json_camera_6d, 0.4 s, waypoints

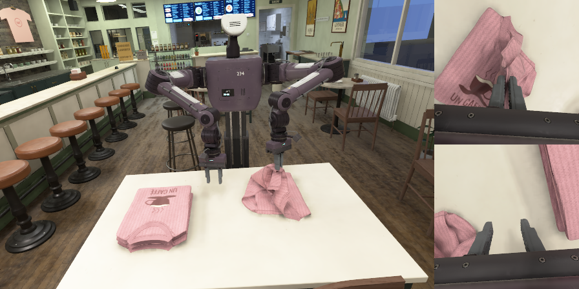R -12 158 1082, 6 95 32, -96 -2 26, 43. L 266 96 1065, 7 96 29, -81 22 -55, 6. Base. Camera 752, -7 -91 -42
{"right": {"position": [-0.012, 0.158, 1.082], "rotation": [-0.256, 0.322, -0.911, -0.965, -0.022, 0.263], "gripper": 0.043}, "left": {"position": [0.266, 0.096, 1.065], "rotation": [0.585, 0.195, -0.787, -0.808, 0.219, -0.546], "gripper": 0.006}, "base": [0.000, 0.000, 0.000]}

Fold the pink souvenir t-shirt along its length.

{"right": {"position": [0.012, 0.166, 1.071], "rotation": [-0.124, 0.323, -0.938, -0.990, 0.024, 0.140], "gripper": 0.043}, "left": {"position": [0.325, 0.076, 1.079], "rotation": [0.731, 0.147, -0.666, -0.679, 0.256, -0.689], "gripper": 0.004}, "base": [0.000, 0.000, 0.000]}
